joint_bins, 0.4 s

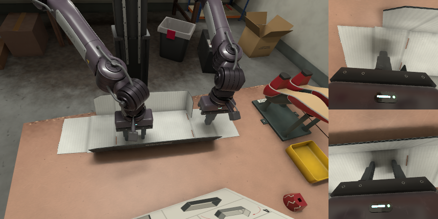R joints 0 5 -30 73 -12 -69 48, 368 -74 14, 0 0 -100, -11 -99 0, 45. L joints -9 5 -6 82 -11 -71 9, 376 205 30, 1 0 -100, -12 -99 0, 0. Torso joints 946. Base. Camera 685 -122 559, -58 26 -77, 29 95 11

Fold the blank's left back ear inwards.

128 128 128 128 128 128 128 105 212 124 140 26 123 97 115 0 128 128 128 128
